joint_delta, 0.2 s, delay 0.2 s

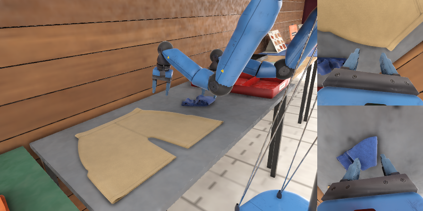R joints -31 19 89 -1 -97 -89, 515 44 61, 17 9 -98, -85 -49 -19, 60. L joints 13 20 100 -1 -106 -58, 572 332 133, 23 7 -97, 68 70 21, 60. Torso joints 686. Base. Camera -341 856 458, 82 -45 -36, -51 -86 -8

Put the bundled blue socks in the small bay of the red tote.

R502488460504557500500 L500500501500500500500 B500500500
